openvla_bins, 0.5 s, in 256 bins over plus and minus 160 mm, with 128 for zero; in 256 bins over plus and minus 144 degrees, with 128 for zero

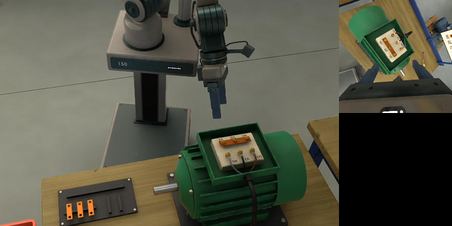R 131 -17 1042, 15 92 36, -26 38 -89, 90. Camera 1128, 3 -67 -74

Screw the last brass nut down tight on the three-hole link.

127 123 129 126 128 128 209
